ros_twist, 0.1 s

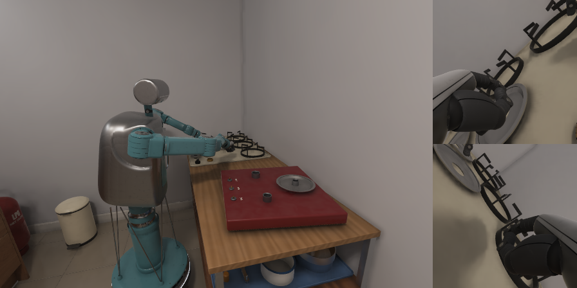R 607 236 45, 35 16 -92, 54 77 34, 0, tips 32 78 95, 29 110 122, 5 40 64. L 489 470 52, 32 12 -94, -93 -16 -33, 0, tips 33 -78 95, 29 -110 121, 5 -40 64. Base. Camera 263 -1053 529, 17 94 -29, 98 -19 -5

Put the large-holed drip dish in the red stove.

right_twist: {linear: {x: 0.000, y: 0.000, z: 0.000}, angular: {x: 0.00, y: 0.00, z: 0.00}}
right_gripper: {position: 0.000}
right_thumb: {thumb_x: 0.000, thumb_y: 0.000, thumb_z: 0.000}
right_index: {index_x: 0.000, index_y: 0.000, index_z: 0.000}
right_middle: {middle_x: 0.000, middle_y: 0.000, middle_z: 0.000}
left_twist: {linear: {x: 0.000, y: 0.000, z: 0.000}, angular: {x: 0.00, y: 0.00, z: 0.00}}
left_gripper: {position: 0.000}
left_thumb: {thumb_x: 0.000, thumb_y: 0.000, thumb_z: 0.000}
left_index: {index_x: 0.000, index_y: 0.000, index_z: 0.000}
left_middle: {middle_x: 0.000, middle_y: 0.000, middle_z: 0.000}
cmd_vel: {linear: {x: 0.002, y: 0.278}, angular: {z: 0.01}}
